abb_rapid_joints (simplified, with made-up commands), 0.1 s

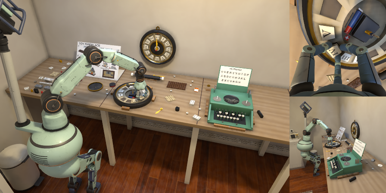R joints 47 41 77 13 56 -51, 398 -423 828, 4 4 -100, 100 -5 3, 29, tips 0 -26 147, 13 7 144, -23 14 147. Torso joints 183. Base. Camera -909 -845 1858, 77 22 -60, 27 -96 -2
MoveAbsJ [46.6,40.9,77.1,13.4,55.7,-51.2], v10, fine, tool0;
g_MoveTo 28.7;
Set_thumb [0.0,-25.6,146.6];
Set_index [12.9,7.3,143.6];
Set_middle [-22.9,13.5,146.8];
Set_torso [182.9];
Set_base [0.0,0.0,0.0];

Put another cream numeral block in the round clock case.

MoveAbsJ [45.7,40.5,77.7,11.0,54.6,-50.0], v100, fine, tool0;
g_MoveTo 13.3;
Set_thumb [0.0,-19.6,144.6];
Set_index [12.7,7.5,143.2];
Set_middle [-17.3,4.7,143.7];
Set_base [0.1,0.1,0.0];
